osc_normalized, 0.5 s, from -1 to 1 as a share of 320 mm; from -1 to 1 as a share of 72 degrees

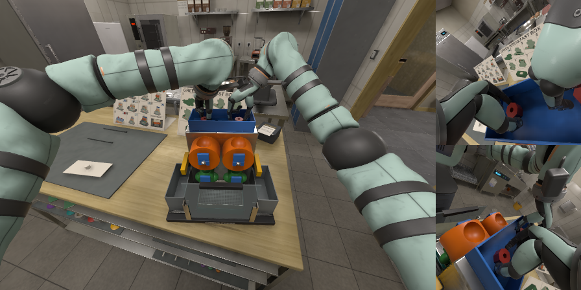R 575 -48 324, 0 0 -100, -20 98 0, 19, tips 12 17 104, 13 62 105, 6 37 62. L 575 61 324, 0 0 -100, -85 -52 0, 19, tips 13 -18 105, 13 -61 105, 5 -37 62. Base. Camera 156 3 552, 78 3 -63, 3 -100 0

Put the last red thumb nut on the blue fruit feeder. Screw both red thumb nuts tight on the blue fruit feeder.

[0.000, 0.000, 0.000, 0.000, 0.000, 0.000, 0.68, -0.001, 0.006, 0.000, 0.000, -0.029, 0.003, 0.000, 0.000, 0.000, 0.000, 0.000, 0.000, 0.000, 0.000, 0.000, 0.75, -0.001, -0.016, 0.000, 0.000, 0.026, -0.001, 0.000, 0.000, 0.000, 0.000, 0.000, 0.000]
